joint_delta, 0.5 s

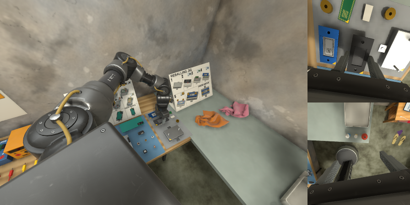R joints -23 145 26 110 -60 42 146, 460 -386 447, 0 0 -100, 0 -100 0, 110. L joints 85 46 -120 89 -56 -3 118, 507 393 42, 1 0 -100, -28 -96 0, 49. Torso joints 815. Base. Head 46 44. Camera 108 59 713, 50 52 -70, 72 -70 0

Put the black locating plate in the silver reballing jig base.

R500500501502500499502500 L513415532574449469650493 B500500500
